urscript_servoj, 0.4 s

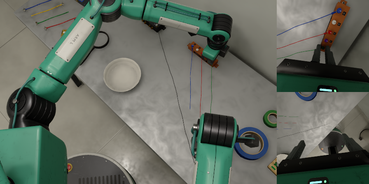R joints 107 6 -87 79 -74 98 -106, 573 79 226, 0 0 -100, 0 -100 0, 110. L joints 107 51 -121 73 105 -77 157, 682 460 38, 0 0 -100, 65 76 0, 14. Torso joints 549. Camera 455 -77 1062, -6 39 -92, 99 -8 -10
servoj([1.8745, 0.1005, -1.5149, 1.3726, -1.2912, 1.7113, -1.8417]) # right
rq_move(0) # right
servoj([1.8704, 0.8915, -2.1050, 1.2814, 1.8413, -1.3378, 2.7478]) # left
rq_move(223) # left
set_torso([0.549])

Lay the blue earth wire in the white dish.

servoj([1.9054, 0.9511, -2.0802, 1.3427, 1.8170, -1.3865, 2.4834]) # left
